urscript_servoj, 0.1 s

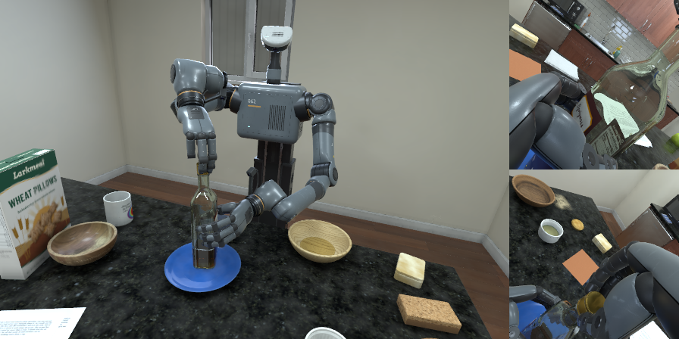R joints 79 23 -40 65 62 -77 9, 722 23 1201, 0 1 -100, 77 64 0, 23, tips 17 27 123, 25 66 124, 6 68 124, -14 43 56. L joints 25 16 -15 74 -125 18 -132, 720 19 1038, 42 -87 -24, -90 -44 0, 55, tips 18 -12 123, 27 -83 125, 6 -84 125, -16 -85 121. Torso joints 737. Camera 1251 315 1422, -89 -28 -36, -32 95 6
servoj([1.3733, 0.3991, -0.7056, 1.1383, 1.0758, -1.3368, 0.1523]) # right
rq_move(194) # right
set_thumb([0.017, 0.027, 0.123]) # right
set_index([0.025, 0.066, 0.124]) # right
set_middle([0.006, 0.068, 0.124]) # right
set_ring([-0.014, 0.043, 0.056]) # right
servoj([0.4422, 0.2763, -0.2594, 1.2884, -2.1898, 0.3117, -2.2966]) # left
rq_move(108) # left
set_thumb([0.018, -0.012, 0.123]) # left
set_index([0.027, -0.083, 0.125]) # left
set_middle([0.006, -0.084, 0.125]) # left
set_ring([-0.016, -0.085, 0.121]) # left
set_torso([0.737])

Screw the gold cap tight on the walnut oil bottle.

servoj([1.3593, 0.3950, -0.7560, 1.2100, 0.8981, -1.3835, 0.5020]) # right
rq_move(233) # right
set_thumb([0.022, 0.061, 0.109]) # right
set_index([0.024, 0.051, 0.119]) # right
set_middle([0.006, 0.050, 0.116]) # right
set_ring([-0.013, 0.043, 0.056]) # right
servoj([0.4408, 0.2772, -0.2594, 1.2890, -2.1917, 0.3086, -2.2986]) # left
rq_move(147) # left
set_thumb([0.019, -0.051, 0.113]) # left
set_index([0.028, -0.061, 0.122]) # left
set_middle([0.005, -0.070, 0.122]) # left
set_ring([-0.020, -0.080, 0.121]) # left
